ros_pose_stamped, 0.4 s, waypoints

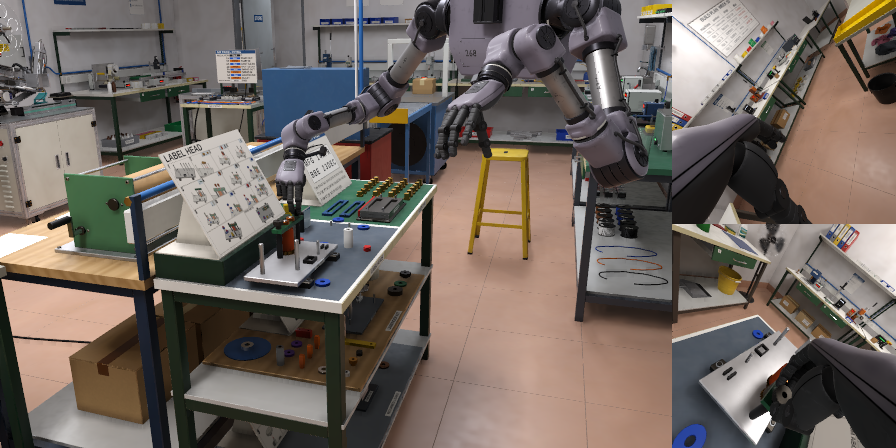R 390 -420 938, 1 2 -100, 71 71 2, 20, tips 15 30 124, 22 65 125, 5 67 125, -11 40 60, -27 38 54. L 438 231 1196, 13 16 -98, -99 11 -12, 96, tips 15 12 123, 26 -105 124, 5 -106 125, -16 -106 122, -40 -102 103. Base. Camera 1345 1000 1424, -58 -76 -30, -79 62 -2
right_pose: {position: {x: 0.3900, y: -0.4196, z: 0.9383}, orientation: {x: 0.384, y: 0.923, z: 0.011, w: 0.003}}
right_gripper: {position: 0.0205}
right_thumb: {thumb_x: 0.0154, thumb_y: 0.0304, thumb_z: 0.1236}
right_index: {index_x: 0.0221, index_y: 0.0651, index_z: 0.1251}
right_middle: {middle_x: 0.0050, middle_y: 0.0668, middle_z: 0.1249}
right_ring: {ring_x: -0.0114, ring_y: 0.0401, ring_z: 0.0599}
right_little: {little_x: -0.0273, little_y: 0.0382, little_z: 0.0544}
left_pose: {position: {x: 0.4383, y: 0.2309, z: 1.1956}, orientation: {x: -0.668, y: 0.737, z: 0.015, w: 0.104}}
left_gripper: {position: 0.0960}
left_thumb: {thumb_x: 0.0150, thumb_y: 0.0120, thumb_z: 0.1231}
left_index: {index_x: 0.0259, index_y: -0.1054, index_z: 0.1244}
left_middle: {middle_x: 0.0050, middle_y: -0.1062, middle_z: 0.1253}
left_ring: {ring_x: -0.0161, ring_y: -0.1063, ring_z: 0.1217}
left_little: {little_x: -0.0397, little_y: -0.1020, little_z: 0.1032}
base: {forward: 0.0000, left: 0.0000, turn_left: 0.000}

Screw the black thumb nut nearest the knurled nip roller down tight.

right_pose: {position: {x: 0.3913, y: -0.4187, z: 0.9383}, orientation: {x: 0.724, y: 0.689, z: 0.011, w: 0.015}}
right_gripper: {position: 0.0058}
right_thumb: {thumb_x: 0.0166, thumb_y: 0.0427, thumb_z: 0.1201}
right_index: {index_x: 0.0211, index_y: 0.0568, index_z: 0.1227}
right_middle: {middle_x: 0.0050, middle_y: 0.0597, middle_z: 0.1223}
right_ring: {ring_x: -0.0114, ring_y: 0.0410, ring_z: 0.0575}
right_little: {little_x: -0.0274, little_y: 0.0399, little_z: 0.0514}
left_pose: {position: {x: 0.4378, y: 0.2305, z: 1.1958}, orientation: {x: -0.669, y: 0.736, z: 0.011, w: 0.099}}
base: {forward: -0.0001, left: 0.0001, turn_left: 0.000}
